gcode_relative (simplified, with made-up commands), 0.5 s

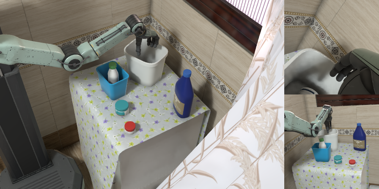R 38 780 234, 2 -1 -100, -39 92 -2, 84, tips 19 5 149, 27 108 150, 5 108 150, -16 108 145. Camera 1238 19 1374, -58 36 -73, 51 86 2

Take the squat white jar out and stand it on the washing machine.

G91 G1 X-6.3 Y14.8 Z-36.0 A-0.1 B0.7 C0.0 S83.6
